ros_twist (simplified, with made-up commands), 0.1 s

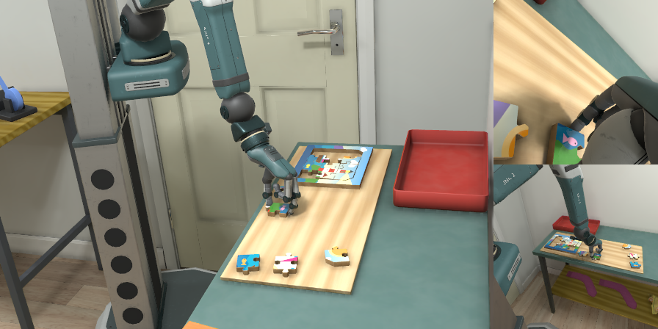R 356 -429 25, -9 -11 -99, 69 -72 1, 30, tips 15 15 125, 15 77 125, 6 44 73. Camera 304 -1659 699, -1 91 -42, 99 -4 -10

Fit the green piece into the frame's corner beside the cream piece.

twist: {linear: {x: 0.000, y: 0.000, z: 0.020}, angular: {x: 0.00, y: 0.00, z: 0.00}}
gripper: {position: 0.015}
thumb: {thumb_x: 0.000, thumb_y: 0.000, thumb_z: 0.000}
index: {index_x: 0.000, index_y: 0.000, index_z: 0.000}
middle: {middle_x: 0.000, middle_y: 0.001, middle_z: -0.016}
